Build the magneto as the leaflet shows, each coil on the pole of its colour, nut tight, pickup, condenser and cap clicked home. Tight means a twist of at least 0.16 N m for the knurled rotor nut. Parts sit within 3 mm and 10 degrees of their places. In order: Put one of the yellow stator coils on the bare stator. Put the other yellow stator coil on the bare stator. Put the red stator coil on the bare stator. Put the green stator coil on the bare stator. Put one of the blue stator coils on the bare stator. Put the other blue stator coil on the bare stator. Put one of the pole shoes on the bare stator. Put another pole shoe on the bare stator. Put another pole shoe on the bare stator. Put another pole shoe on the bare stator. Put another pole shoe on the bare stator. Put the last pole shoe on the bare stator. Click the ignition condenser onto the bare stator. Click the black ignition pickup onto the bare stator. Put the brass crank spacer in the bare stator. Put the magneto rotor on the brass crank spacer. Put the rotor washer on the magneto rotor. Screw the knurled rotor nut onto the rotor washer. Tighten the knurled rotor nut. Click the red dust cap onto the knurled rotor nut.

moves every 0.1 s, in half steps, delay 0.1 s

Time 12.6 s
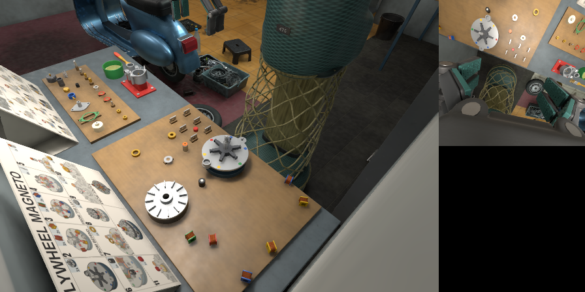C548 R491571418500600500425500567112e481467529

hold
B503500506
B510500520
R500502496 B519501537
B525501551
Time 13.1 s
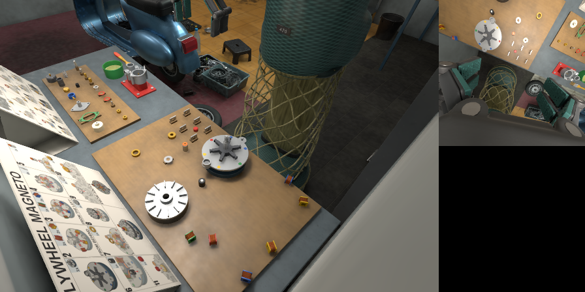C548 R496570409500600500422500562112e479467518

R501504491 B528501556
B528501556
B524501548
B516501532
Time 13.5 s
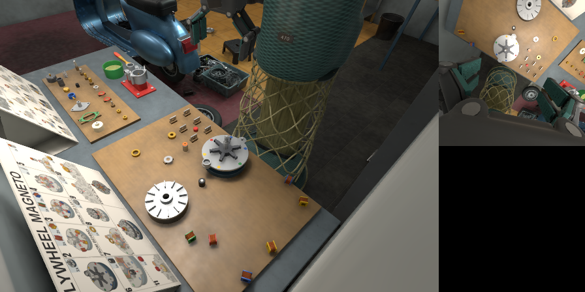C548 R510571384500600501413500549112e476467490

B507500514
R499496508
hold
hold
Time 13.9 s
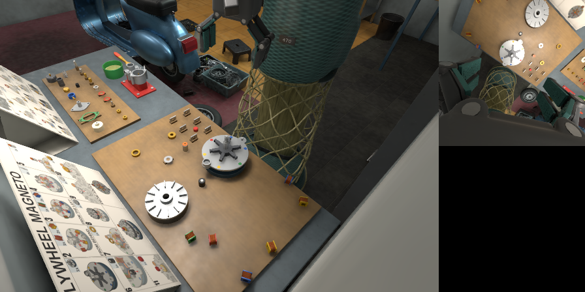C548 R513570382500600500411500547112e476467486

hold
hold
hold
hold
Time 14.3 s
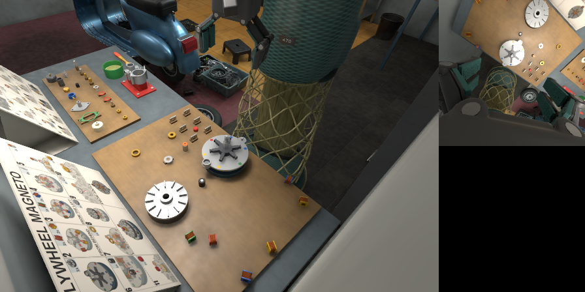C548 R512571381500600500412500547112e476467486

hold
R502502498
R504514497500496500500
R507532495500490500500
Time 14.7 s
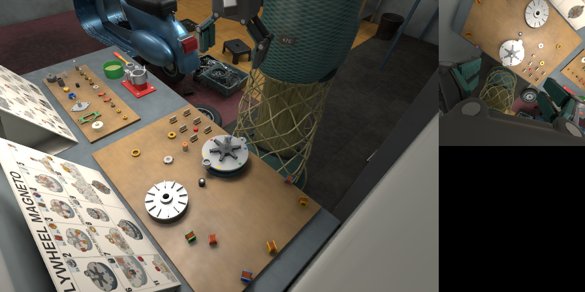C548 R513572381500600500411500546112e476468485

R510562488500480500500
R516588484500472500500e486532447
R520602481500468500500e485540437
R520604483498468500500e489542435
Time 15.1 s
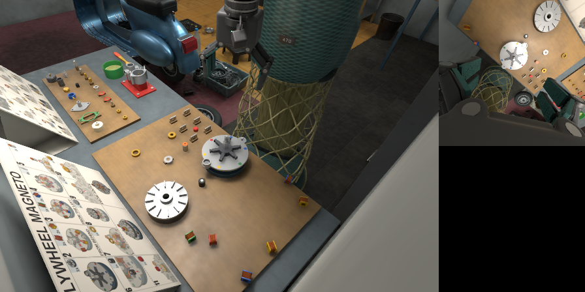C548 R516589378500600501404500528112e474474474

R518592485498472500500e492540443
R516576488498476500500e495536452
R511554492498482500500
R507532495500490500500
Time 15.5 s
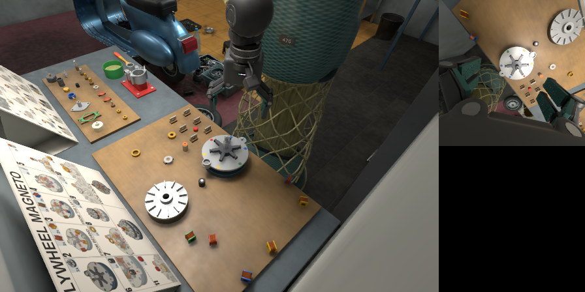C548 R519606375500600500400500510112e472482464

R504516497500496500500
R502508498
hold
hold
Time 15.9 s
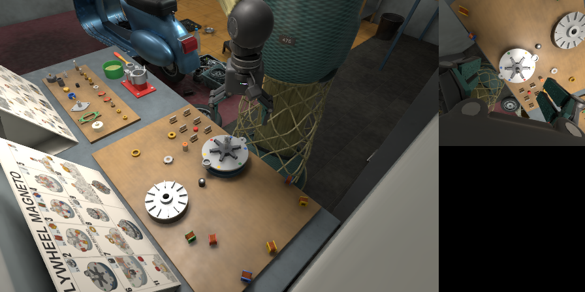C548 R519609374500600500400500508112e473483462

hold
R517510490500500500460
R533522477500498500460
R557538458500498500460
R577550443500498500500e552536422
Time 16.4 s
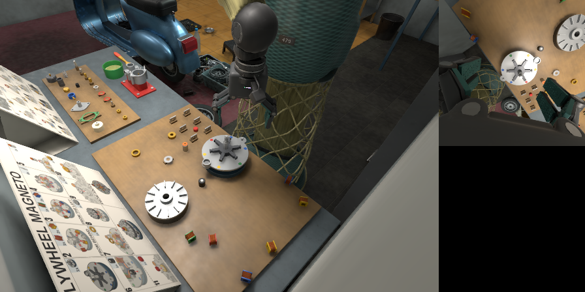C548 R524612371500600500400500507112e478486454

R586556437e561544415
R588558437498496498500e565548418
R590558437498496498460e568552422
R590558435498496500460e570556425
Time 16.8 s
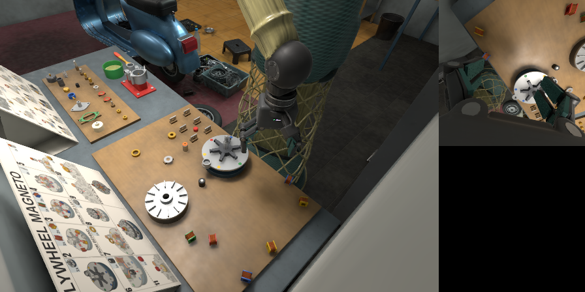C548 R544626355500600501400500505073e492496436

R590558435498496500463e571560429
R586558437e570562436
R575562445498498498500e563562443
R561562457e552560452
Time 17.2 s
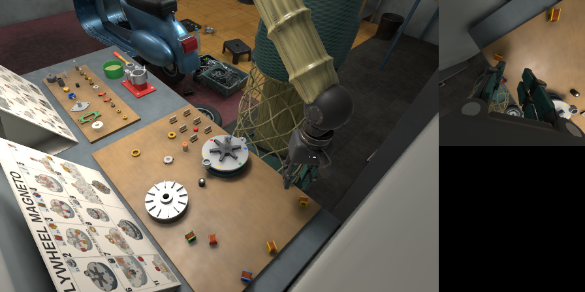C548 R561637343500600501400500503036e506510421

R535552475
R513536490
R500516498
R500506502498498500500
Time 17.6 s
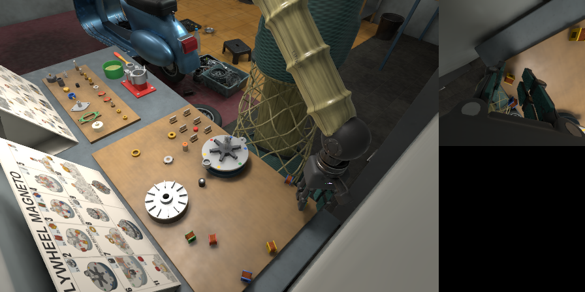C548 R567647338500600501400500503036e511517416

hold
R500500500
hold
hold
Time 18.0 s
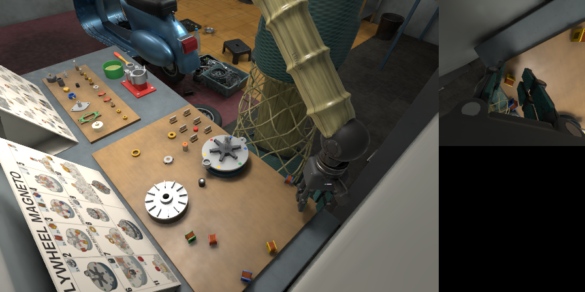C548 R567647338500600500400500502036e511517416

R498502498500510500500
R495508497500520500500
R493518497500524500500
R492526497500522500500
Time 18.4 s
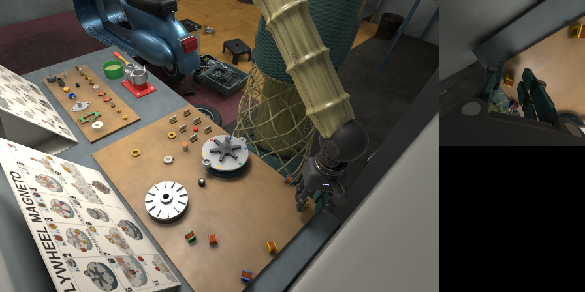C548 R566649338500600500401500514036e513517416

R496526499500514500500
R498520500
R502510500
hold
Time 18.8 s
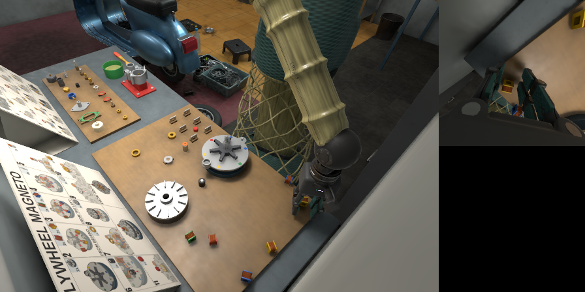C548 R565654337500600500402500520036e515519414

R500500500
R500500500500500500464
hold
hold
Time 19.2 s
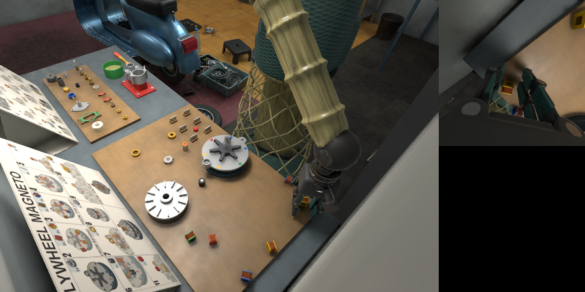C548 R565654337500600500402500520030e515519414

hold
hold
hold
R498478502e487488508
R489456506
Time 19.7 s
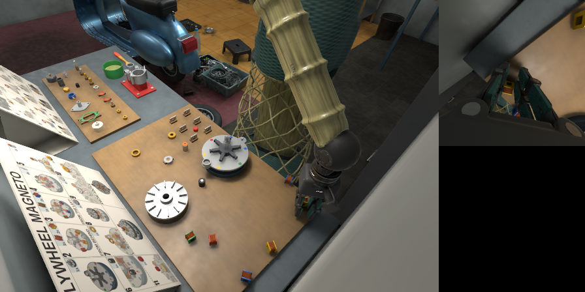C548 R565652337500600500402500520021e514518415

R450448519500502500500
R408456533500506500500e429452542
R385460541500506498500
R379464544502506498500
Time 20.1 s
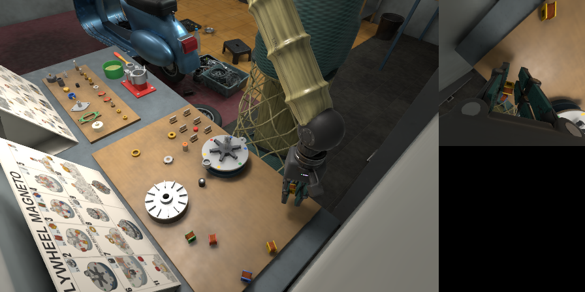C548 R545641345501600499403501523021e501508424

R379464544502506500500e417460556
R381464543502506502500e417464558
R381464543502506502500e420468562
R381470541502506502500e424472561
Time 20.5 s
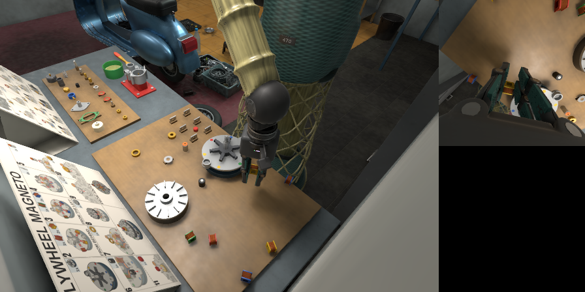C548 R523635354501600500404501527021e483500437

R398492537500504502500e438488545
R421518529500504502500
R458536514
R486536504
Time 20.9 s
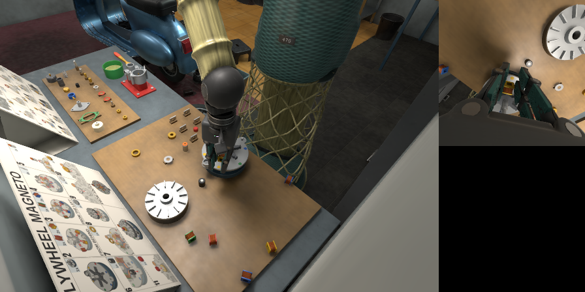C548 R506637360500600500404501530021e473499444

R500526500
R502512500500500500500
R500504500
hold
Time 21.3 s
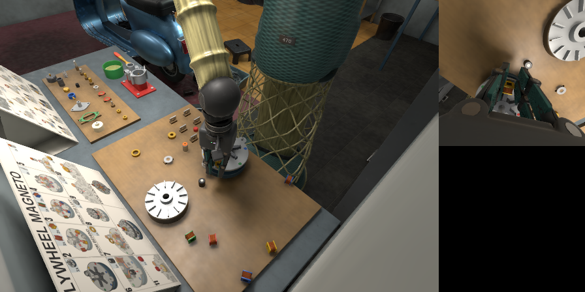C548 R506640360500600500405500530021e473501442

hold
hold
hold
hold
R502508502
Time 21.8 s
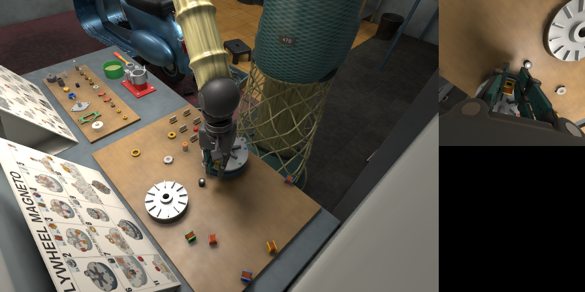C548 R506641360500600500404500530021e473501442

R503514504
R505510509
R506502515
R507502521
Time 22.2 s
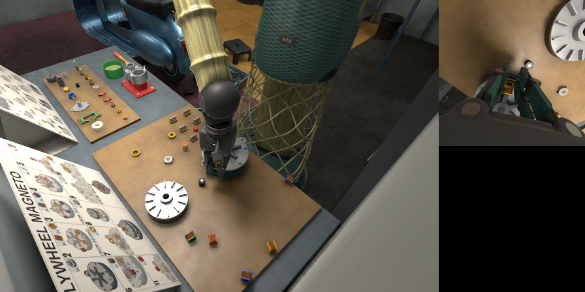C548 R507642361500600500404500530021e474501442

R508502527
R508500527e499490510
R508500525
R504500516
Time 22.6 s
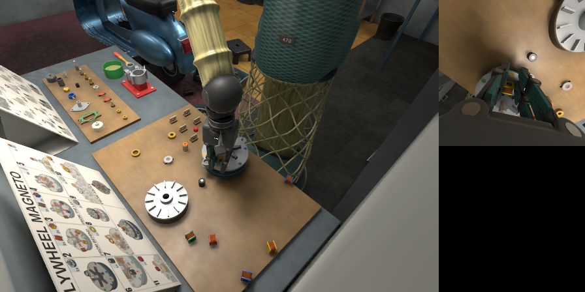C548 R508642367500600500404500530021e474498444

hold
hold
R502500502502500500510
R502500500500500500507
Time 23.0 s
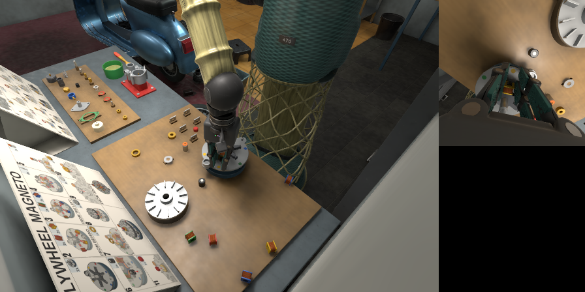C548 R508642367500600500404500529021e474498444

R500500500500500500500
hold
hold
hold
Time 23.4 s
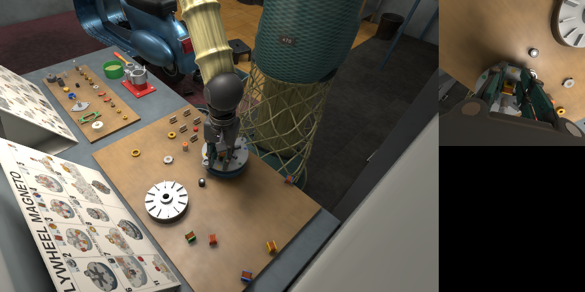C548 R508642367500600500404500529028e474498444

hold
hold
R502480500
R505462491500504500508
R520468459500520500500
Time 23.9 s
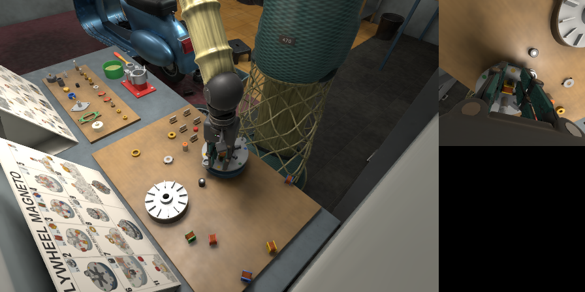C548 R509638367500600500405500531031e475496445

R539488422500536500500e548518455
R552506398502546500500e563534434
R553516389500548500500e575542429
R553518391498550500500e579548430
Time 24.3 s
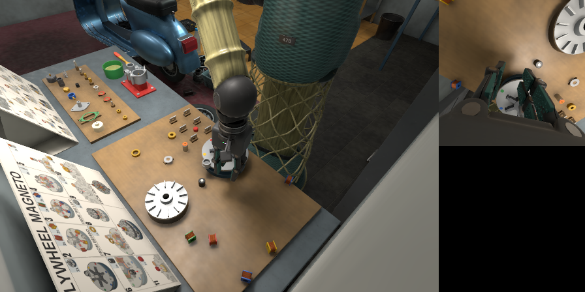C548 R517638350500600501417500555036e487502433

R553516391498550500500e580554434
R553516389498550500500e578560436
R553518391498550500500e576566441
R549516402498546500500
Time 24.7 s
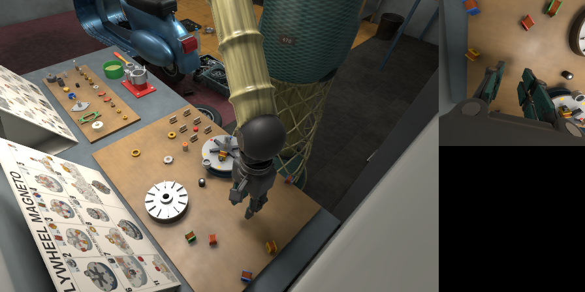C548 R528641326500600501443499582036e504516418

R539516420498538500500
R523520450496524501500
R509524477496510501500
R501514494
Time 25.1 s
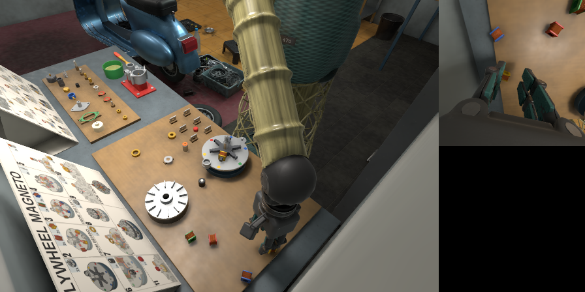C548 R535646311500600501464499593036e513527411

hold
hold
R500500500
hold
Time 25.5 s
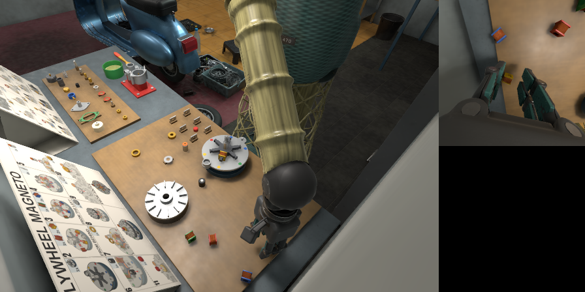C548 R535647311500600500464500593036e513527411

hold
R495512497500510500500
R493524495500518500500
R497530496500514500500
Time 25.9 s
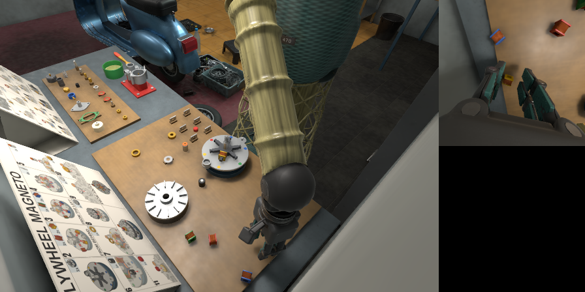C548 R534650310500600500471500596036e514529410

R500528498
R500516500
hold
R500500500
